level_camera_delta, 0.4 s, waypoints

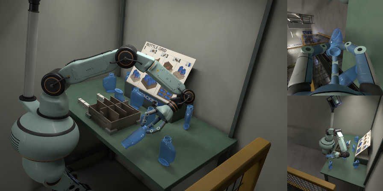R 80 673 1061, -73 54 -42, 62 78 -7, 26, tips 0 -23 146, 18 10 146, -18 11 146. Base. Camera 805, 4 43 90, 99 -10 0

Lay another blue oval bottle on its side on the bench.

R489566493526471535485t500508497i491496497m509494495 B500500500
